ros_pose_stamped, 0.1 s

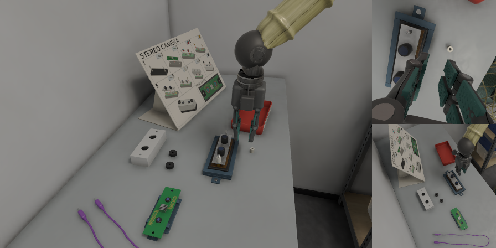R 735 -151 96, 1 0 -100, -99 -17 -1, 27. Camera 610 433 498, 40 -74 -54, -89 -45 -5
pose: {position: {x: 0.7354, y: -0.1510, z: 0.0957}, orientation: {x: -0.765, y: 0.644, z: -0.002, w: 0.004}}
gripper: {position: 0.0275}

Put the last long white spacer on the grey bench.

pose: {position: {x: 0.7530, y: -0.1077, z: 0.1075}, orientation: {x: -0.765, y: 0.644, z: -0.001, w: 0.003}}
gripper: {position: 0.0276}
